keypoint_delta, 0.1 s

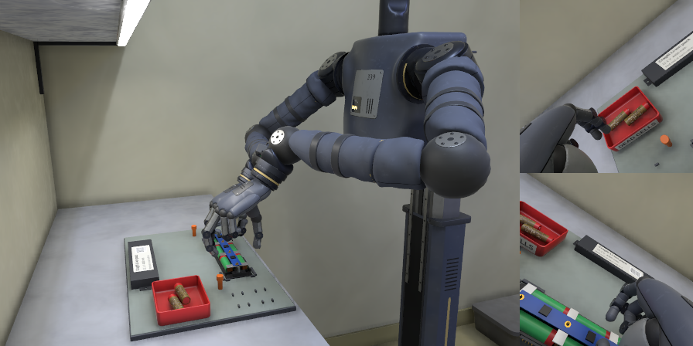R -93 414 1053, -6 99 -16, -95 -11 -30, 12, tips 17 27 106, 18 64 108, 6 44 66, -10 42 59, -21 41 53. L -52 341 818, 0 100 0, 95 0 31, 72, tips 15 -4 124, 23 -90 125, 6 -90 125, -10 -40 66, -21 -39 59. Base. Camera 477, 0 23 97, 100 1 0

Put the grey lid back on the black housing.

R492471522507500505496500501t499497500i499507500m500500506r500499505l500500503 L462511528495500498503499501t500500500i500499500m500500500r500500500l500500500 B500500500
